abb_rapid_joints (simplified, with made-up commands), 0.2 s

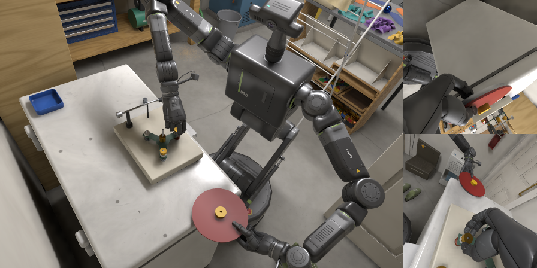R joints 150 45 -147 129 -61 23 171, 382 -127 943, 0 -1 -100, 45 89 -1, 18, tips 15 30 124, 24 62 125, 6 63 125, -10 40 64, -21 39 57. L joints 57 62 -66 75 146 -71 81, 491 254 856, 4 -97 24, -1 24 97, 10, tips 15 -35 124, 23 -60 125, 6 -60 125, -10 -43 56, -22 -41 51. Torso joints 224. Base. Camera 914 362 1756, -54 -38 -75, -67 74 10
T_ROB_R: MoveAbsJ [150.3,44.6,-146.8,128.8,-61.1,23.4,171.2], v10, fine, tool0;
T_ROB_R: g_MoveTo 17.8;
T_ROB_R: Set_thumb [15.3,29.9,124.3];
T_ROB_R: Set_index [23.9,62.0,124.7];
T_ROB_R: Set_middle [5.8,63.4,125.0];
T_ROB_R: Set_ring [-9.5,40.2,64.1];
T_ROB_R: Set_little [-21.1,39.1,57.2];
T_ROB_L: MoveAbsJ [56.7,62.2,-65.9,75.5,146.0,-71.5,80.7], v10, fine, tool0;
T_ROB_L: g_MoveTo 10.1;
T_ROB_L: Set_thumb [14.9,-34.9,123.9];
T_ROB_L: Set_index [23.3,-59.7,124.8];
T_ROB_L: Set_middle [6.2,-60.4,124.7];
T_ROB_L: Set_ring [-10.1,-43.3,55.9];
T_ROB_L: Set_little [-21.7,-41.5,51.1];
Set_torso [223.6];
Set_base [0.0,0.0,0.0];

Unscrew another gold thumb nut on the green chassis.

T_ROB_R: MoveAbsJ [145.3,48.5,-141.0,126.5,-57.5,28.9,160.9], v150, fine, tool0;
T_ROB_R: g_MoveTo 2.1;
T_ROB_R: Set_thumb [16.3,40.4,121.3];
T_ROB_R: Set_index [22.8,58.2,123.8];
T_ROB_R: Set_middle [5.9,58.9,123.4];
T_ROB_R: Set_ring [-9.5,40.2,61.2];
T_ROB_R: Set_little [-20.4,39.1,56.1];
T_ROB_L: MoveAbsJ [56.5,62.1,-65.7,75.4,146.5,-71.5,80.3], v20, fine, tool0;
T_ROB_L: g_MoveTo 0.0;
T_ROB_L: Set_thumb [20.2,-79.9,95.9];
T_ROB_L: Set_index [18.3,-28.6,106.9];
T_ROB_L: Set_middle [4.5,-35.2,109.6];
T_ROB_L: Set_ring [-10.2,-43.6,55.6];
T_ROB_L: Set_little [-21.1,-40.7,51.7];
